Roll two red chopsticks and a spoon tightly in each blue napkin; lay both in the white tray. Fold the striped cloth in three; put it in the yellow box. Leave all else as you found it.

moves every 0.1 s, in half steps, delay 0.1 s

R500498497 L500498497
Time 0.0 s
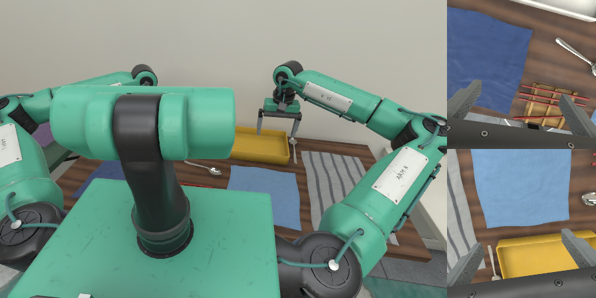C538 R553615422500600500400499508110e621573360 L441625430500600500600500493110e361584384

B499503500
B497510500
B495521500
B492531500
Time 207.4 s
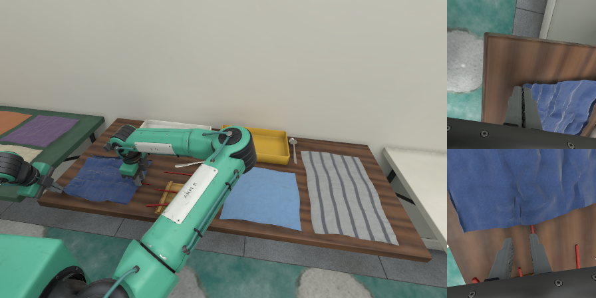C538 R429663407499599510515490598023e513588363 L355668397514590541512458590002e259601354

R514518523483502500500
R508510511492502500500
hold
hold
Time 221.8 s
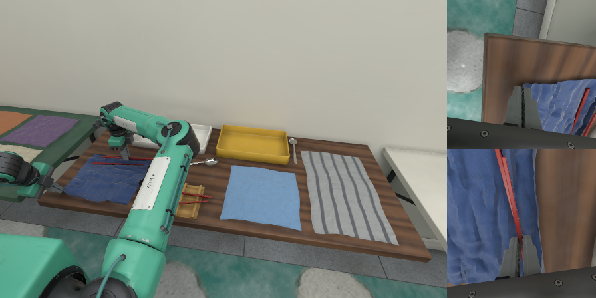C538 R402664439500600500504500600006e473596379 L355668397514590541512458590002e259601354

R459524504501498501500
R467522501501496499500
R483514500
R496504499500500500510
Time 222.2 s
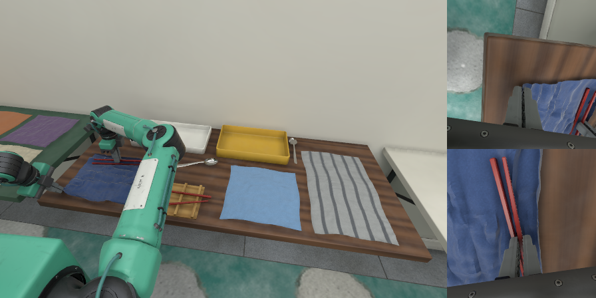C538 R392669441500600500502500600006e463600381 L355668397514590540512458590002e259601354

hold
hold
hold
hold
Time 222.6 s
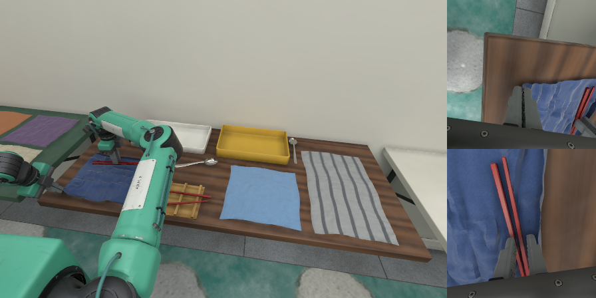C538 R391670441500600500502500600016e462601381 L355668397514590541512458590002e259601354

hold
hold
hold
R506498497
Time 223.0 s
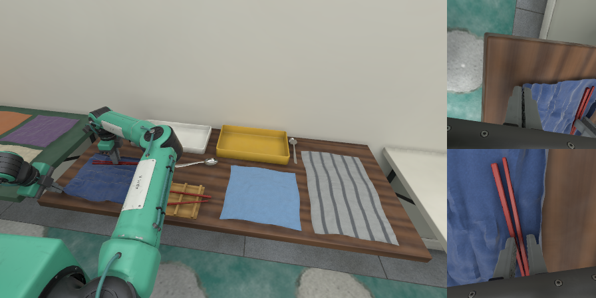C538 R391670441500600500502500600016e462601381 L355668397514590541512458590002e259601354

hold
hold
hold
R510480499500498500500
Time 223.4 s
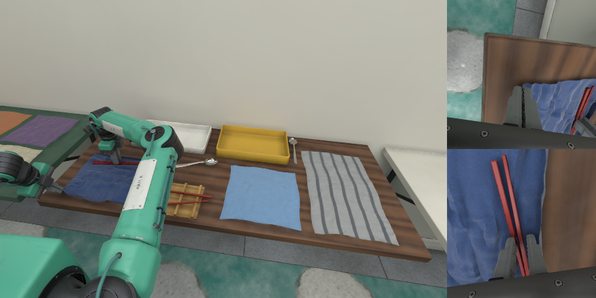C538 R392670441500600500502500600016e463601381 L355668397514590541512458590002e259601354

R524464499500496500508
R541462499
R555468499501496501500
R568472500
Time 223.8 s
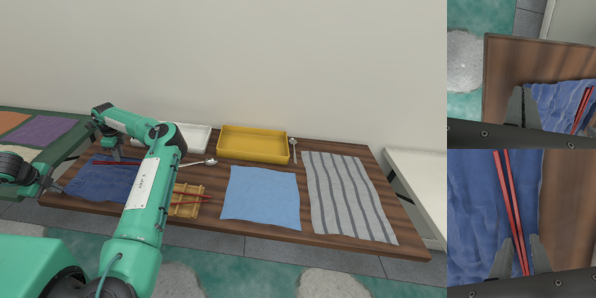C538 R397664441500600500500500600024e467597380 L355668397514590541512458590002e259601354

R575478499500496500500
R581482499499496499500
R588484500499496499500
R593488500500496500500e564492482
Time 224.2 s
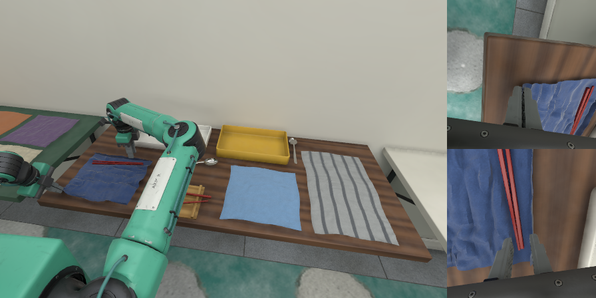C538 R413659441500600501497499600024e481594378 L355668397514590541512458590002e259601354

R593492500
R595492499499496501500
R595494499
R595498499500496500500
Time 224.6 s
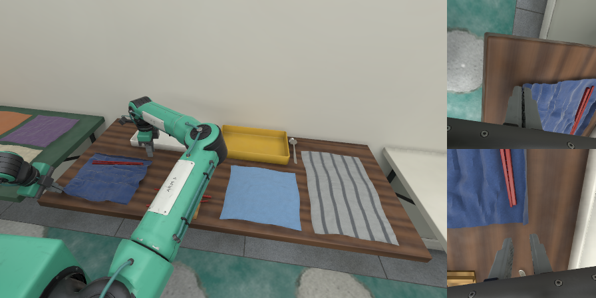C538 R433658442500600501494499600024e496593373 L355668397514590540512458590002e259601354

R593500500501496499500
R591502500500496500500
R588504500500496500500e542506477
R583506499500496500500e538506479
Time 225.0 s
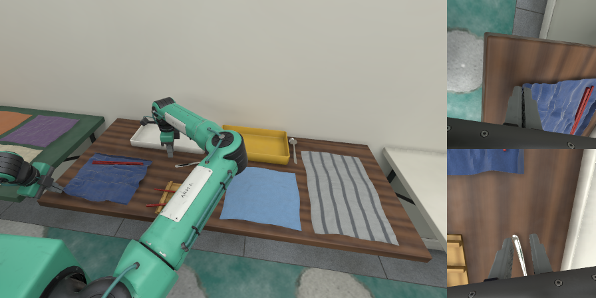C538 R454658442499600501491499600024e510595367 L355668397514590541512458590002e259601354

R578508499500496500500e534508480
R571512497500496500500
R564514499
R552518499500496500500
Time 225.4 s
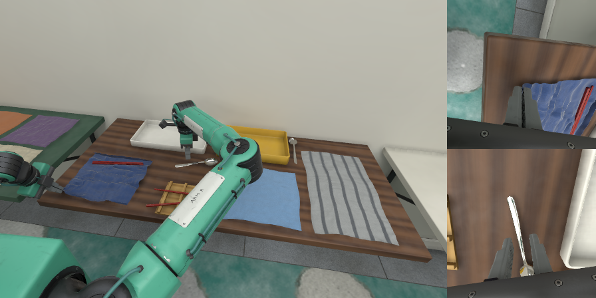C538 R471660442499600501488499599024e519596361 L355668397514590541512458590002e259601354

R540520497
R523514497
hold
hold
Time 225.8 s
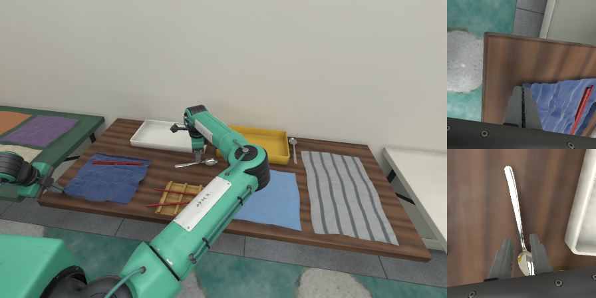C538 R480664442499600501486499599024e522598359 L355668397514590540512458590002e259601354

R500496497
hold
hold
R499498499
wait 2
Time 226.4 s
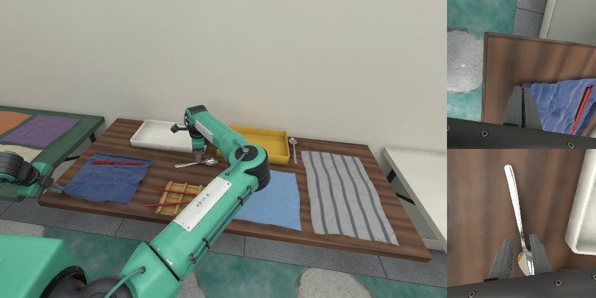C538 R480664442499600501486499599024e523598359 L355668397514590541512458590002e259601354

hold
R500520497500500500497
R500538497500502500497
R501534499
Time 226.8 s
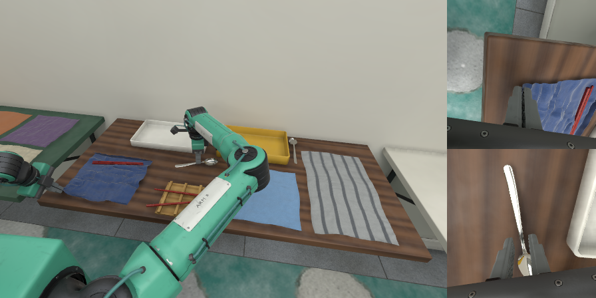C538 R480667442499600500486500599021e522599359 L355668397514590541512458590002e259601354

R501518499501502499500
hold
R500498497500500500500
hold
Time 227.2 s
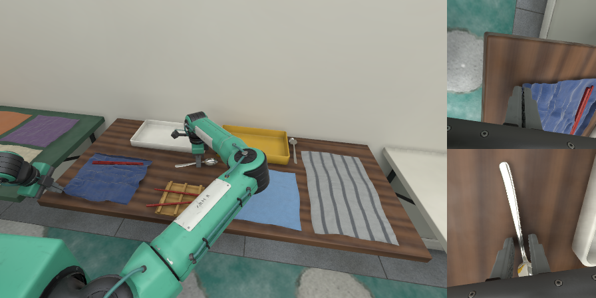C538 R480671442500600501487499599021e523601359 L355668397514590541512458590002e259601354

R500498500500500500494
hold
R500498497500500500495
hold
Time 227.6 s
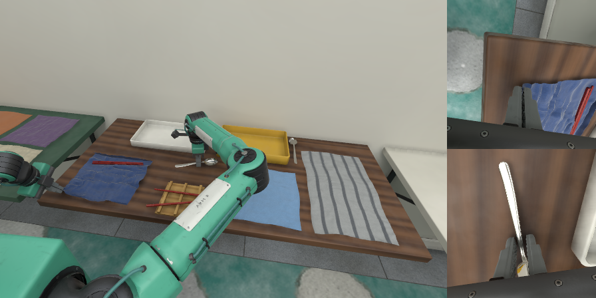C538 R480671442500600501487499599010e522602359 L355668397514590541512458590002e259601354

R500498497500500500497
hold
R500498500500500500497
hold
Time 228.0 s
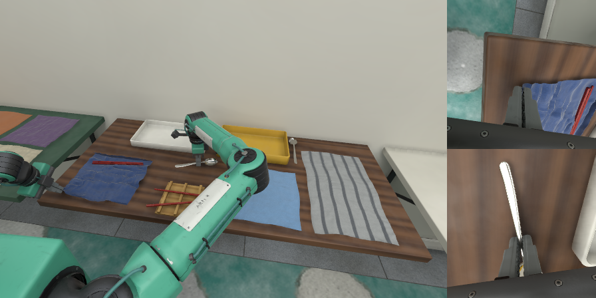C538 R480671442500600500487500599006e522602359 L355668397514590541512458590002e259601354

R500498497
R500498497500500500504
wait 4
R489484497500502500500
R475468494500504500500
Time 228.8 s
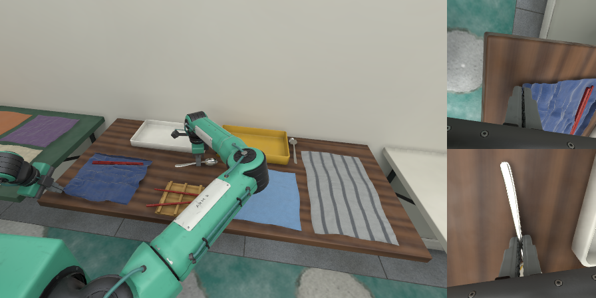C538 R480671442500600500488500599006e522602360 L355668397514590541512458590002e259601354

R458464494501504499500
R445468496501504499500
R436474496500504500500e466480520
R431478496499506501500
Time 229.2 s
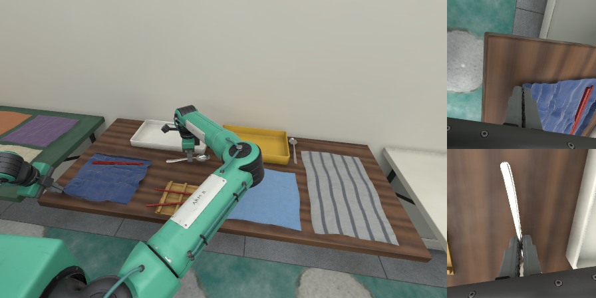C538 R470664442500600501491499600006e519598361 L355668397514590541512458590002e259601354

R422480496500506500500
R418484497501504501500
R415488497501504501500
R412490497500504500500
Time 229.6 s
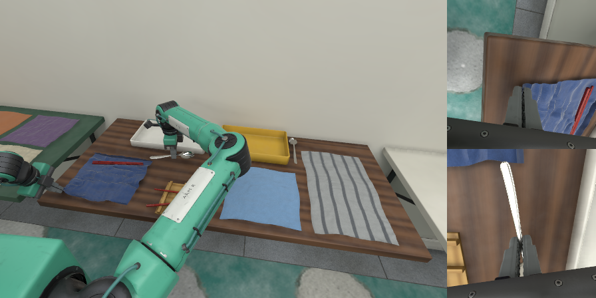C538 R452661441500600501495499600006e510595366 L355668397514590541512458590002e259601354

R409492497500504500500
R408494498500506500500
R409498497
R409500497501504501500e431498524
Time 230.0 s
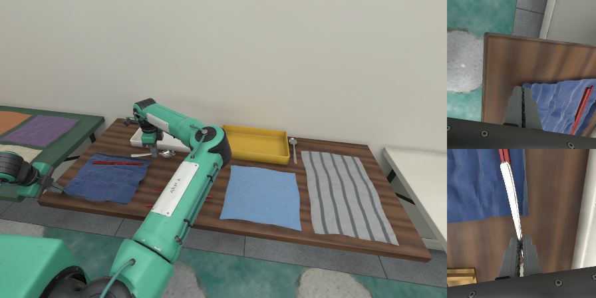C538 R432659441500600500499500600006e498594373 L355668397514590541512458590002e259601354

R414502498501506501500
R418504497
R422510498500504500500
R428512498501506501500
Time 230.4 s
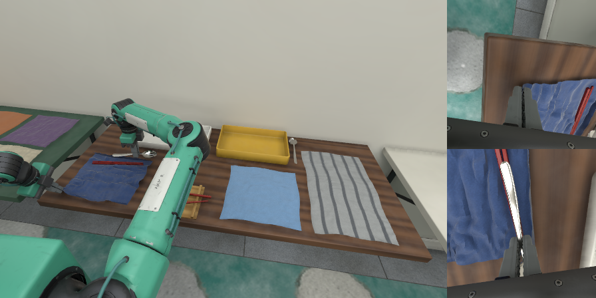C538 R412661441500600500502500600006e483594377 L355668397514590541512458590002e259601354

R434514498501506501500
R442516498
R452520500500504500500
R463522500
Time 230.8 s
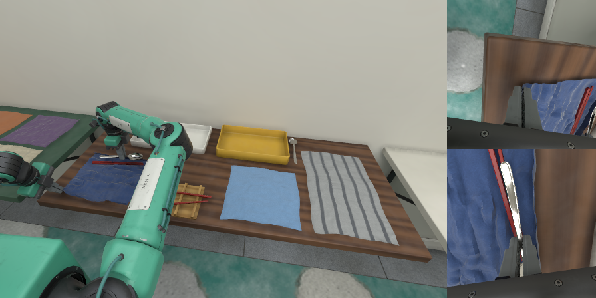C538 R398665441500600500505500600006e470597380 L355668397514590541512458590002e259601354

R482512499503502500500
hold
R503496497
hold
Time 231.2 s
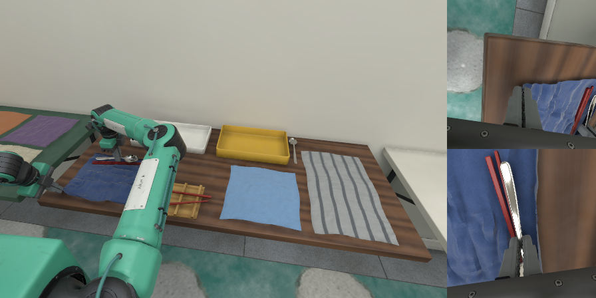C538 R394667441500600501507499600006e465599381 L355668397514590541512458590002e259601354

R501500499
R501506499
R501510499500500500510
R501508499
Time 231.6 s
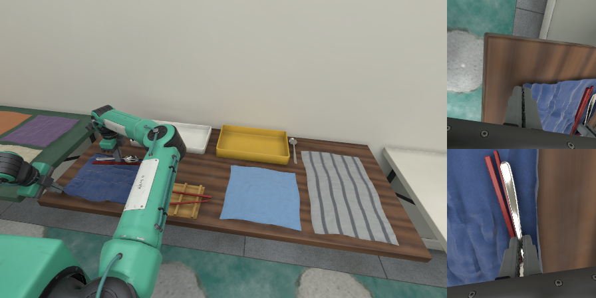C538 R394668441500600501507499600006e465600381 L355668397514590541512458590002e259601354

hold
R503498497
hold
hold
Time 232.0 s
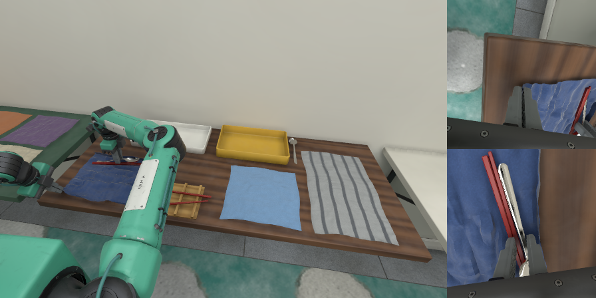C538 R394669441500600501507499600016e465600381 L355668397514590541512458590002e259601354

hold
hold
hold
R504498499
hold
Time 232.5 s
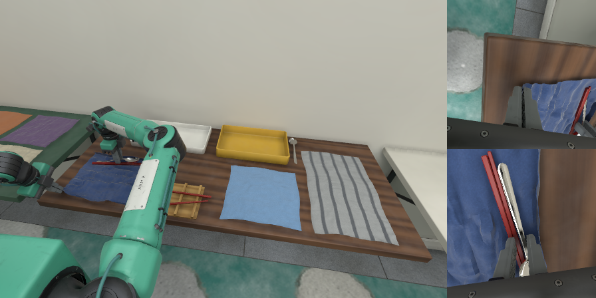C538 R394669441500600501507499600016e465600381 L355668397514590541512458590002e259601354

hold
hold
R504480490499502501500
R509462480500502503518
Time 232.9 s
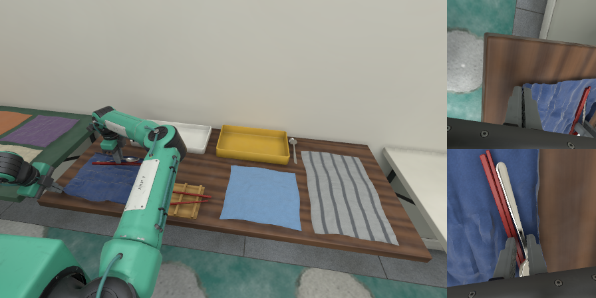C538 R394669441500600501507499600016e465600381 L355668397514590540512458590002e259601354

R514456463
R520462449500500503500
R527470436
R530476428500502503500e562472483
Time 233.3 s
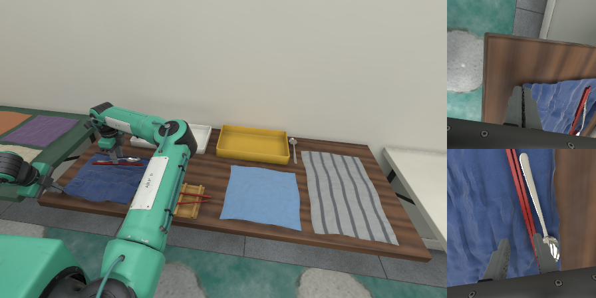C538 R398661433498600501508499600034e473595379 L355668397514590541512458590002e259601354

R531484421499502504500e565474480
R534490418499500504500e564480479
R535496417
R534500418500500503500
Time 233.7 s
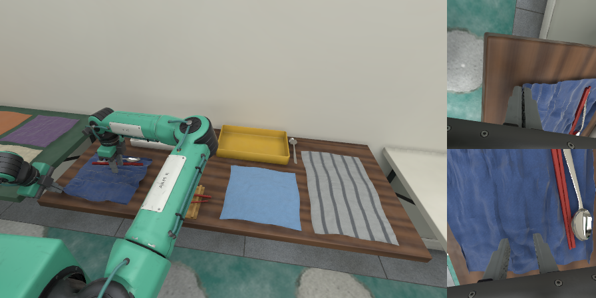C538 R405658416495600502508499600034e488588374 L355668397514590541512458590002e259601354

R533504419500502503500
R531508424
R530514431497500503500
R526520438499500504500
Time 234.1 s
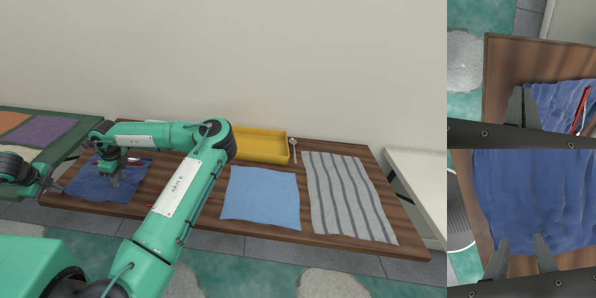C538 R412659399494600502509499600034e501586369 L355668397514590541512458590002e259601354

R520524449e530508487
R516524462499502501500e520506492
R509514480
R503504492
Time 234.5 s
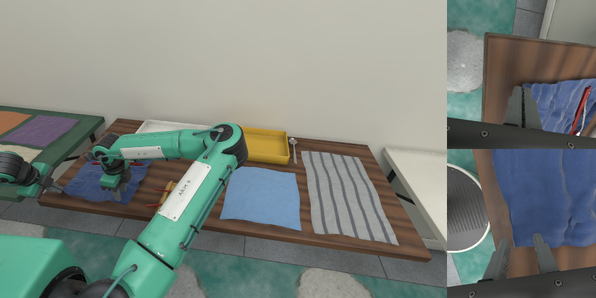C538 R416664389492600501510499599034e508588366 L355668397514590540512458590002e259601354

hold
hold
R501518499501502501500
R503534497
R503532497500502500500
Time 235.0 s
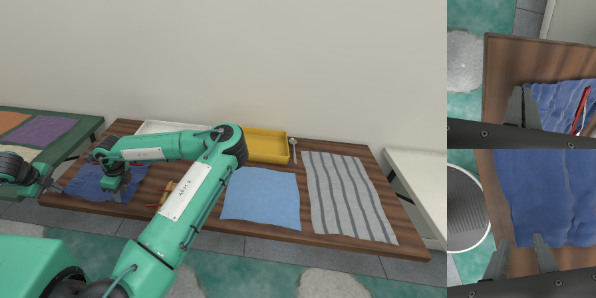C538 R416666389491600502511499599034e508589366 L355668397514590541512458590002e259601354

R503522497
R500514497
R501506499
R501504499
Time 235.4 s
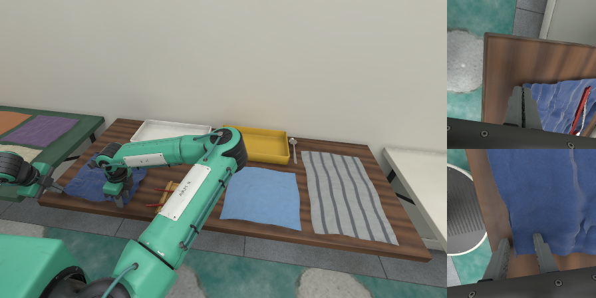C538 R416672388491600502512499599034e508592367 L355668397514590541512458590002e259601354

hold
hold
R501504501499500501493
R503504503499500501489
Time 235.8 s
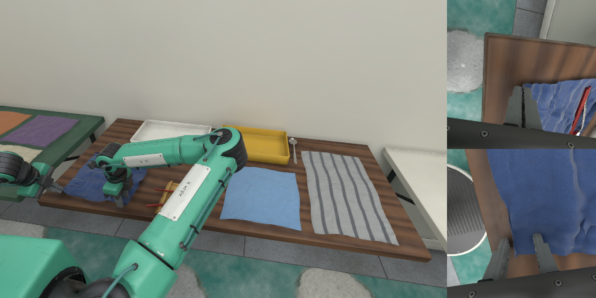C538 R416672388492600502512499599032e508592367 L355668397514590541512458590002e259601354

R503504503
R503504503500500500495
R501504504
R501504504500500500495
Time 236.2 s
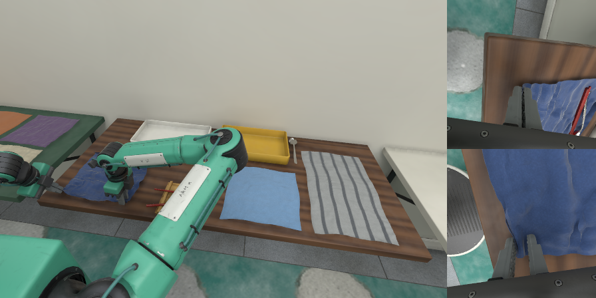C538 R416672390491600502512499599017e508592367 L355668397514590541512458590002e259601354

R503504506
R503504506499500501497
R501504504
R503504503500500500495
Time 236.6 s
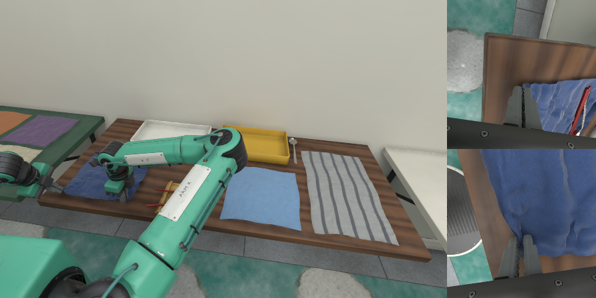C538 R416672391491600502512499599008e508592367 L355668397514590541512458590002e259601354

R503504503
R503504503
hold
hold
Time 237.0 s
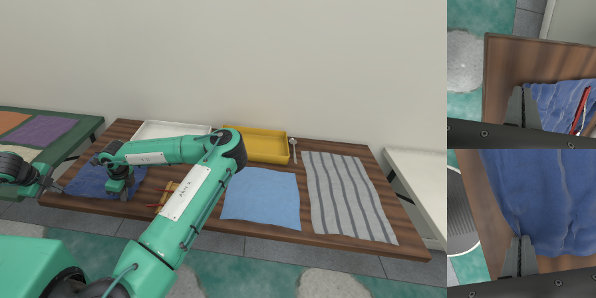C538 R416672392491600502512499599002e508592367 L355668397514590541512458590002e259601354

hold
R501498493503500500500 L500498489496500501500
R500492486504500499500 L499496482493500501500
R497486477506500500500 L497496475490500501500
R497482472506500500500 L497496469487500501500
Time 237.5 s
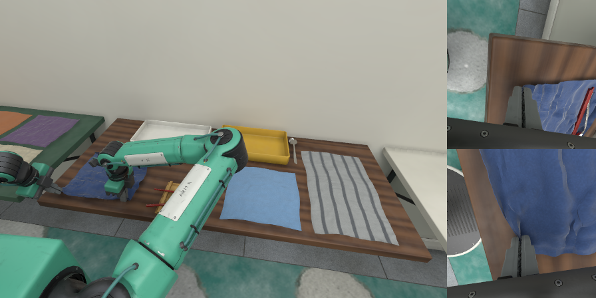C538 R416671390492600503512498599002e508592367 L355668395514591538512460591002e259601354

R497484466507502499500e496480496 L497494466484500501500
R497488463507502499500e496478496 L497496466483500503500
R497490463506500500500e499484496 L496496465484500504500
R497492463504500499500 L496496465486500503500
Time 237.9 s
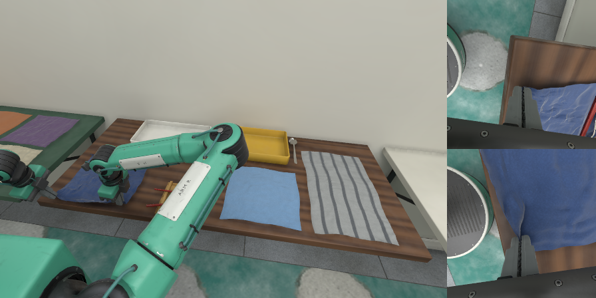C538 R415668384492599509513492599002e508587366 L354667388513595528512471595002e258600353

R496494465504500499500 L497496466484500501500
R496496467506500500500 L496496467484500501500e501492499
R497496472506500500500 L496496473489500503500
R499496476506500500500 L499496479492500503500
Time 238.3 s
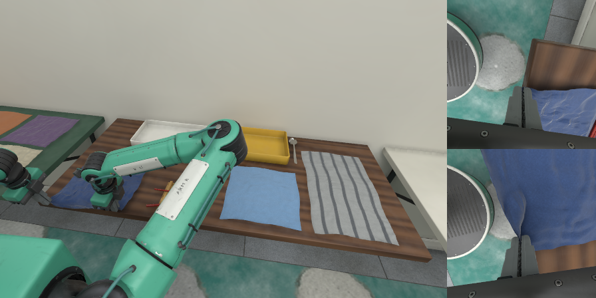C538 R414667376493599513513488599002e507584365 L353667381511598517513482598002e258599352

L500498486494500500500
L500498494497500500500
hold
hold
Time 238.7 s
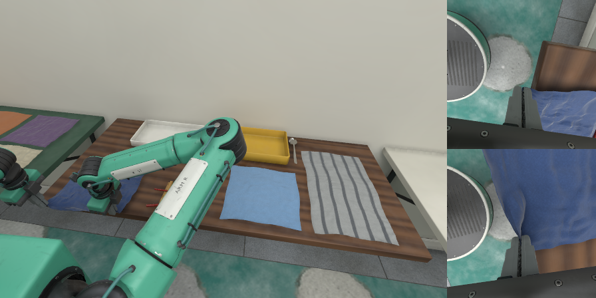C538 R414667373493599515513486598002e506583365 L353667378510599512513486598002e257598352

hold
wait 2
R503486506 L503486508
R504472516 L506472520
R506466523 L506464525499500501500
